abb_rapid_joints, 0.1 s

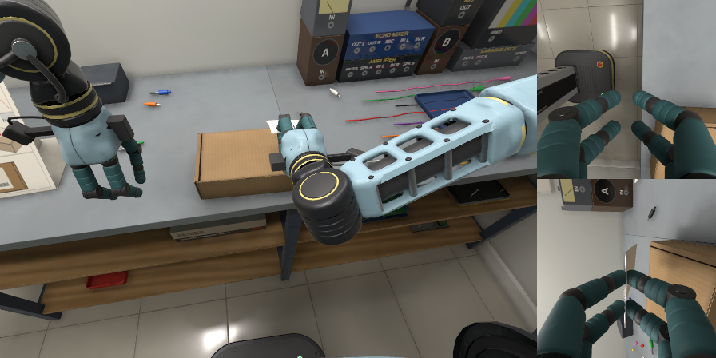R joints 105 37 -115 142 -162 95 112, 474 -99 174, 94 0 -34, -34 0 -94, 0, tips 19 -6 130, 19 6 130, -19 4 130, -19 -8 130. L joints 112 55 -97 118 -70 96 63, 386 183 177, -7 0 -100, 100 0 -7, 11, tips 19 14 131, 19 -13 131, -19 -14 131, -19 13 131. Torso joints 634. Base. Head -7 53. Camera 125 -13 505, 59 -7 -80, -13 -99 0
T_ROB_R: MoveAbsJ [105.1,37.4,-115.1,141.6,-162.0,94.6,112.2], vmax, fine, tool0;
T_ROB_R: g_MoveTo 0.0;
T_ROB_R: Set_thumb [18.6,-5.9,130.0];
T_ROB_R: Set_index [18.6,5.6,129.9];
T_ROB_R: Set_middle [-18.6,3.8,130.1];
T_ROB_R: Set_ring [-18.6,-7.8,130.0];
T_ROB_L: MoveAbsJ [112.5,54.8,-97.2,118.2,-70.0,95.7,63.2], vmax, fine, tool0;
T_ROB_L: g_MoveTo 11.1;
T_ROB_L: Set_thumb [18.8,13.9,130.8];
T_ROB_L: Set_index [18.6,-13.5,131.0];
T_ROB_L: Set_middle [-18.6,-14.0,130.9];
T_ROB_L: Set_ring [-18.6,13.4,130.8];
Set_torso [634.0];
Set_base [0.0,0.0,0.0];
Set_head [-7.2,53.2];

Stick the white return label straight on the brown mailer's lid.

T_ROB_R: MoveAbsJ [105.0,37.1,-114.9,141.1,-161.8,94.6,112.2], vmax, fine, tool0;
T_ROB_R: Set_thumb [18.6,2.8,125.5];
T_ROB_R: Set_index [18.6,-7.8,123.0];
T_ROB_R: Set_middle [-18.6,-9.1,123.2];
T_ROB_R: Set_ring [-18.6,5.0,123.8];
T_ROB_L: MoveAbsJ [112.3,55.0,-97.3,118.0,-70.0,95.6,62.8], vmax, fine, tool0;
T_ROB_L: g_MoveTo 11.8;
T_ROB_L: Set_thumb [18.8,13.8,130.8];
T_ROB_L: Set_index [18.6,-13.8,131.1];
T_ROB_L: Set_middle [-18.6,-14.3,131.0];
T_ROB_L: Set_ring [-18.6,13.4,131.0];
Set_base [-1.6,-4.5,-0.2];
Set_head [-7.3,53.2];
